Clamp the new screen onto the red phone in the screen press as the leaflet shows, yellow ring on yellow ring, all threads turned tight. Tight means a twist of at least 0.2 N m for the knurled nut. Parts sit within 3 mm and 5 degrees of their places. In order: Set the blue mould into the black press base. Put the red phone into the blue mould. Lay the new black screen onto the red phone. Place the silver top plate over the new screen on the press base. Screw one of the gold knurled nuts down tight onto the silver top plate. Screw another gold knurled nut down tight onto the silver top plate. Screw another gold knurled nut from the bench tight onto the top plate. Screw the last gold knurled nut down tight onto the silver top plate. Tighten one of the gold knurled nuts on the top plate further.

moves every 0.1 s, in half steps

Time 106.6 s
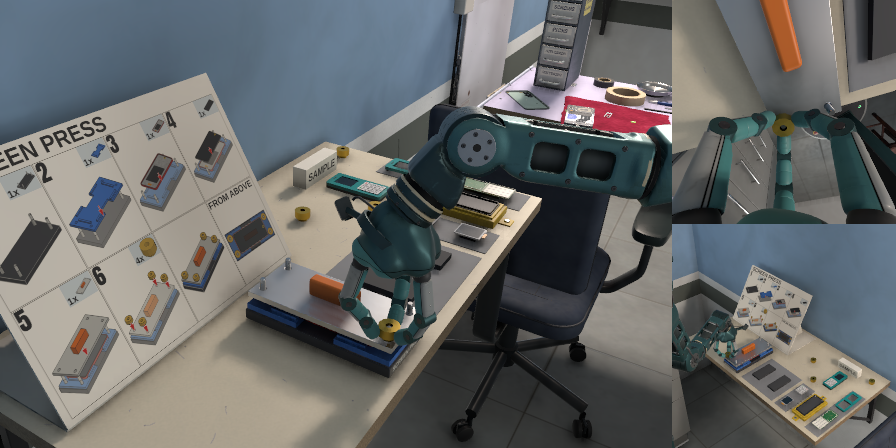C529 R520620408500600499599500517022t500480652i517510652m484509651e603560406

Ri491493495m506496497
R500498500502498501500t500505498i495496497m504497498
R500498500502492501500t500501500i499499500m501499500
R500500500502472501500t500499500i501500500m499500500
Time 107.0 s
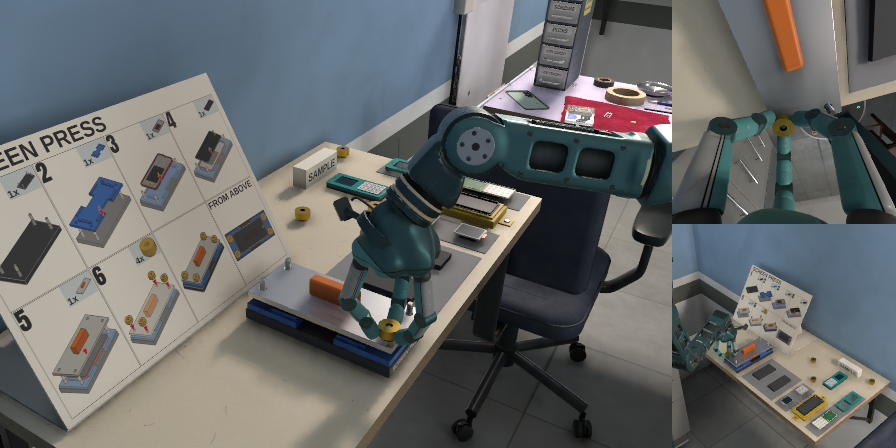C529 R520620408501600499598499521023t500479652i517510652m484509651e603560406

R502500501502438501500t500498500i501501500m499501500
R502500501501408502500t500498500i501501500m498501500
R499500502499390502500m498501500
R496500501499380502500
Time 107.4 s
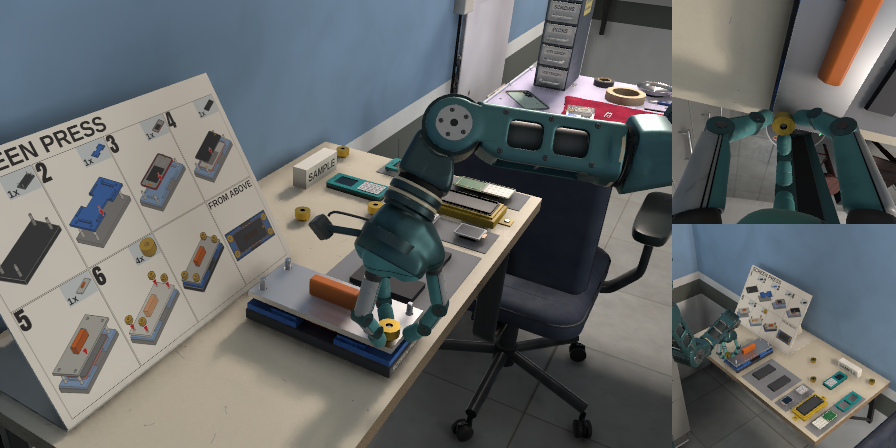C529 R521621408500600500565500576028t500477652i519511652m482510651e598558409

R496498501500376500500
R498498499500374500500
R498498499500374500500i500500499
R498498499500374500500
